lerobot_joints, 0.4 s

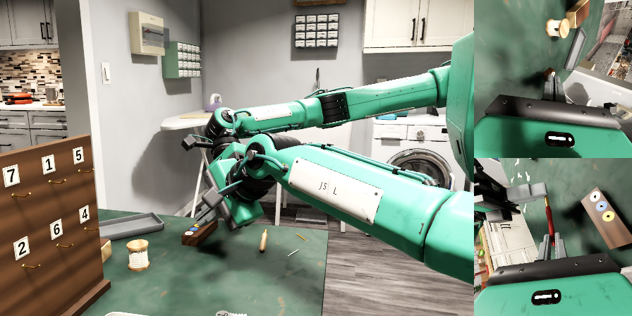R joints 78 -13 -85 48 -60 69 -11, 564 303 80, -40 61 -68, 73 -23 -64, 10. L joints 8 70 -12 119 58 -49 102, 586 400 83, 72 -24 -65, 59 -28 76, 2. Torso joints 581. Camera 279 975 339, 38 -90 -21, -92 -38 -1
{"right_j1.pos": 77.8, "right_j2.pos": -13.1, "right_j3.pos": -84.5, "right_j4.pos": 47.9, "right_j5.pos": -59.9, "right_j6.pos": 68.8, "right_j7.pos": -11.0, "right_grip.pos": 9, "left_j1.pos": 7.8, "left_j2.pos": 70.0, "left_j3.pos": -11.7, "left_j4.pos": 119.2, "left_j5.pos": 57.7, "left_j6.pos": -48.5, "left_j7.pos": 102.5, "left_grip.pos": 2, "t1.pos": 581.2}

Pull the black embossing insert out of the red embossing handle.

{"right_j1.pos": 77.8, "right_j2.pos": -13.1, "right_j3.pos": -84.6, "right_j4.pos": 47.8, "right_j5.pos": -59.9, "right_j6.pos": 69.1, "right_j7.pos": -11.1, "right_grip.pos": 0, "left_j1.pos": 7.3, "left_j2.pos": 70.8, "left_j3.pos": -10.9, "left_j4.pos": 117.2, "left_j5.pos": 59.3, "left_j6.pos": -47.0, "left_j7.pos": 100.9, "left_grip.pos": 0, "t1.pos": 581.1}
